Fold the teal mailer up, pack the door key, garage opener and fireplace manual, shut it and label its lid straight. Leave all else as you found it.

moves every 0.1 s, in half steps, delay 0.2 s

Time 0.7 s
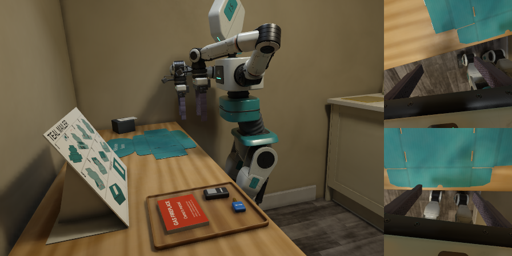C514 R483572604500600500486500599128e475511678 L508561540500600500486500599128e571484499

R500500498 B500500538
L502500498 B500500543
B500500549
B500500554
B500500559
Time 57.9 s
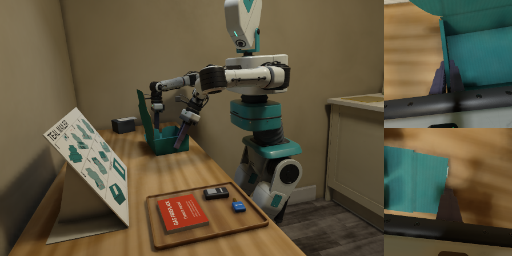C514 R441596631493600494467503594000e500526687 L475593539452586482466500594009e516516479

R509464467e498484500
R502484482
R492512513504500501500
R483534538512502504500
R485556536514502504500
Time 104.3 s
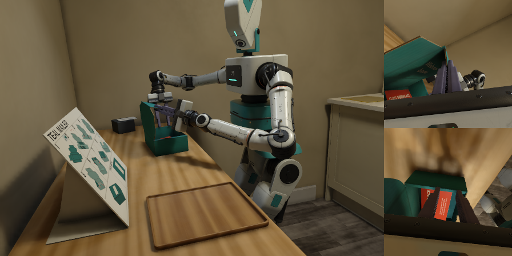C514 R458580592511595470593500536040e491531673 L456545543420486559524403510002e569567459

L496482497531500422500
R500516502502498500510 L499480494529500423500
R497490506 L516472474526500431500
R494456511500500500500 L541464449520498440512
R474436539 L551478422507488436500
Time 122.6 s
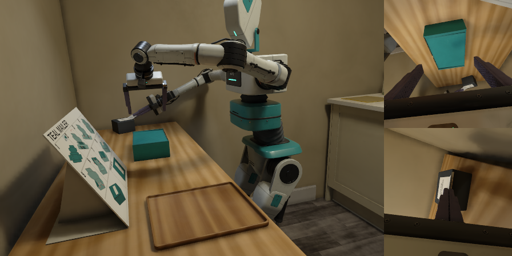C514 R400574669412539474533591523000e527520707 L451546520488583555402500480128e531498465

R506428499e519484507
R514438472500502498500e514490504
R524464441503504496500e506496501 L500500500
R529478423503508496500e492496497
R533488408503510494500e477490491
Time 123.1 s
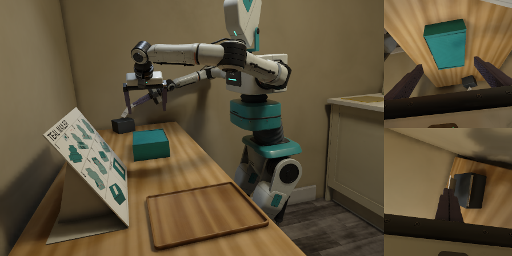C514 R403558665412540476535591523000e531517709 L451545520488583555402499480128e531498465

R537492396503510494500e460482482
R540498390501510492500
R540500390501510492500
R542502391503512492500
R541500393503512492500
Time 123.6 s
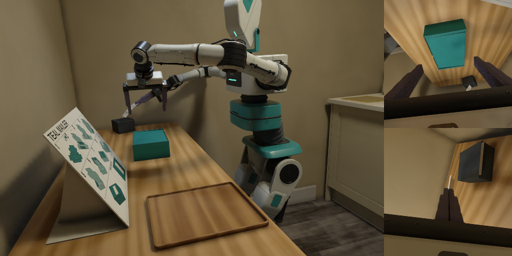C514 R414555635413546486543588522000e519513703 L451545520488583555402499480128e531498465

R541500393503510492500e414464421
R541500393503510492500e414462405
R539498392503510492500e419466390
R542500391503510492500
R542500391503510492500
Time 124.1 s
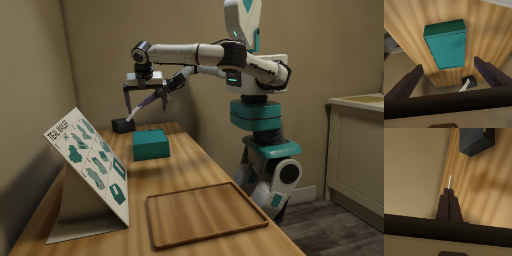C514 R426555605415552496551584519000e496504680 L451546520488583555402499480128e531498465

R542500391503510492500
R542498391503510492500
R542500391503510492500
R542498391503510494500e491490361
R541498395503508494500e502494371
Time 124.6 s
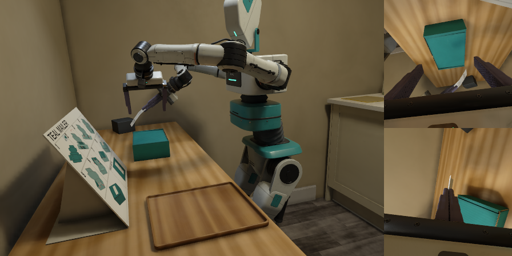C514 R436555578419558506558580516000e483501643 L451546520488583555402499480128e531498465

R535498412503506494500
R525500437501506496500
R513500467
R503500490
hold
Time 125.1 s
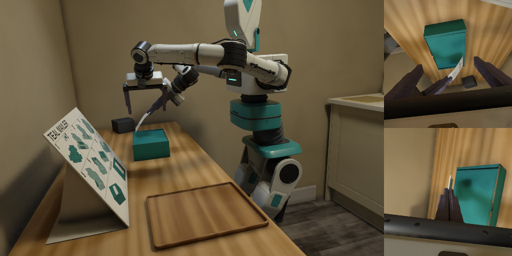C514 R446555555422561513563577513000e485500618 L451546520488583555402500480128e531498465

hold
hold
R500520500502500500500
R500540500502502500500
R508546501502502500500
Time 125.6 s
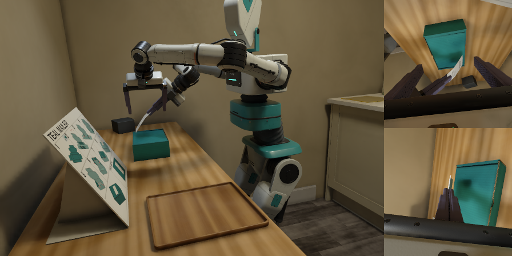C514 R446556554422561513563577514000e485501618 L451545520488583555402499480128e531498465

R518542504
R523540505
R522540505e501508492
R518536502e506492485
R514530502
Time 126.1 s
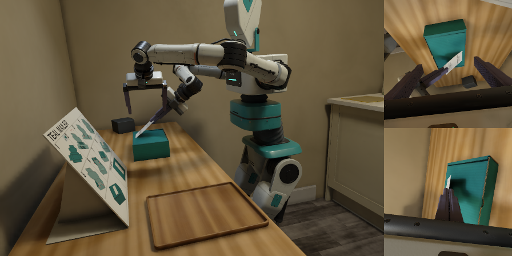C514 R449567555422561515563577514000e485506616 L451545520488583555402499480128e531498465

R512530504
R510530503500502498514
R506518501
R502504500500500500500
hold
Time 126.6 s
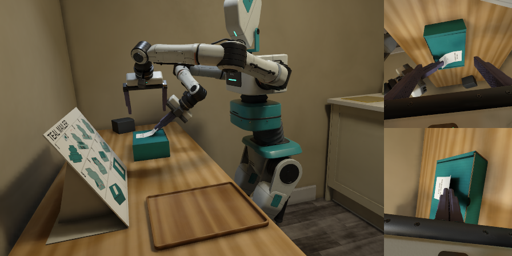C514 R453575556422561515563576513000e485508613 L451546520488583555402500480128e531498465

hold
hold
hold
hold
R519480497
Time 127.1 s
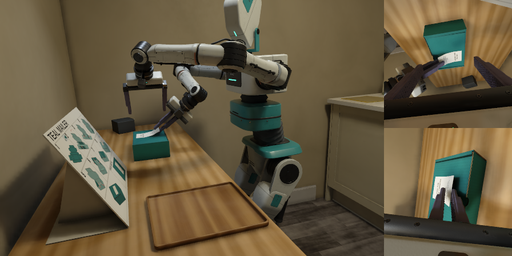C514 R453575556422561515563576514014e485508613 L451546520488583555402500480128e531498465

R529462492e510466489
R501454494e513448496
R458460500
R421484505
R404512505
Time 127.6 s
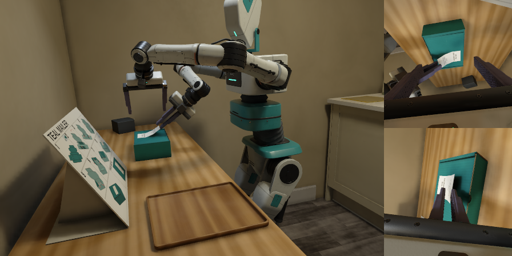C514 R454567555422561515563577514014e487500613 L451545520488583555402499480128e531498465

R409528503
R425536504
R457546502
R488550500
R500532498
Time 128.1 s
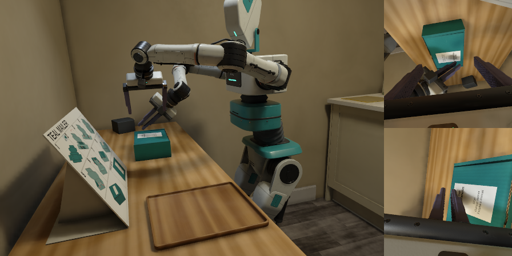C514 R431574556423561516563576513014e485506616 L451546520488583555402499480128e531498465

R502508500
R506492501
R514478502
R537480507
R557496512
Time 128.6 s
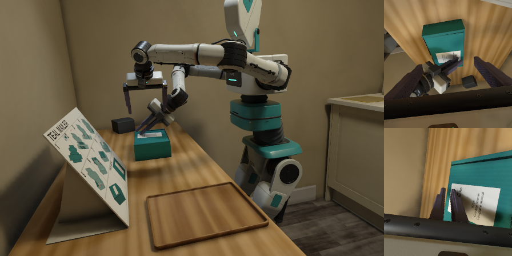C514 R432575556422561515563577514014e485506616 L451546520488583555402500480128e531498465

R541518508
R514532504
R502526500
R502508500
R504490501
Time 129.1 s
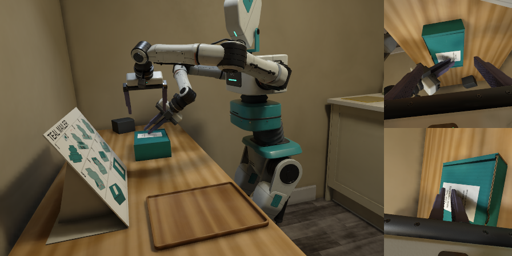C514 R440577558422561515562577513013e485506616 L451545520488583555402499480128e531498465

R512474504
R537478509
R557498512
R541520508
R514534502
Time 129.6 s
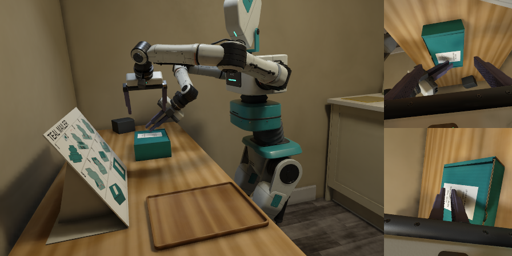C514 R446574559422561515563577514014e485504617 L451545520488583555402500480128e531498465

R502526500
R500508500500500500540
R501486504500500498540
R501460510501500496540
R499434536500500498540
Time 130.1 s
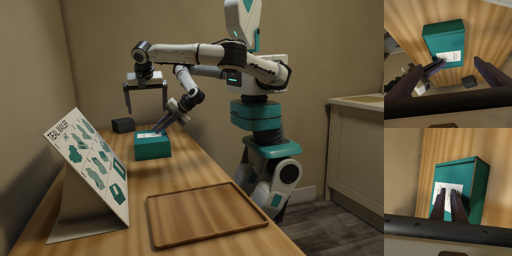C514 R450577560422560515562577513014e485505617 L451545520488583555402499480128e531498465

R501422565500500500540
R499416577500500500540
R499418577500500500540
R501430565502502500540
R501448551502502500538
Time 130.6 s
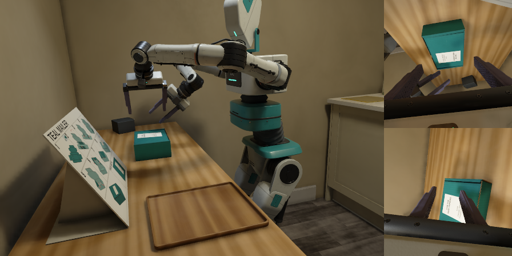C514 R450556576422561514563577514090e486492636 L451546520488583555402500480128e531498465

R500472526
R499492508
hold
hold
hold
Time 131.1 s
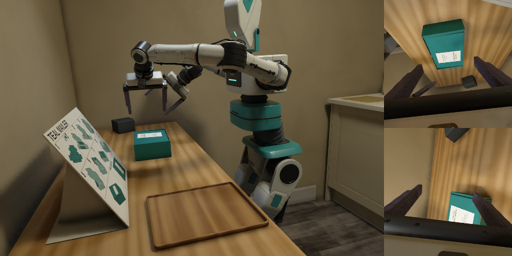C514 R450549583422561515563577514128e488488644 L451546520488583555402500480128e531498465

R500500500
hold
hold
hold
hold
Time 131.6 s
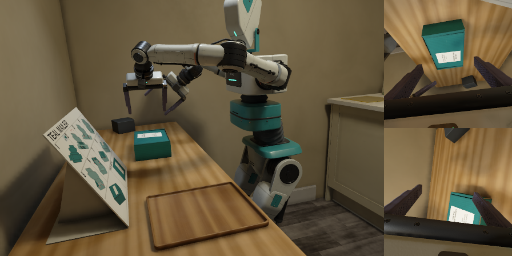C514 R450549583422561515563577514128e488488644 L451546520488583555402500480128e531498465

hold
hold
hold
hold
hold
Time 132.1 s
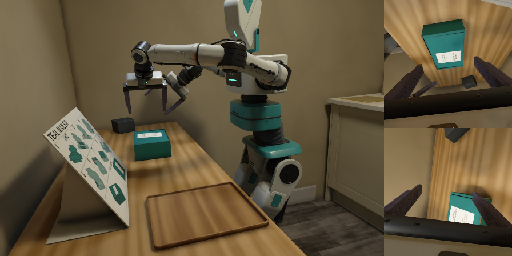C514 R450549583422561515563577514128e488488644 L451545520488583555402499480128e531498465

done
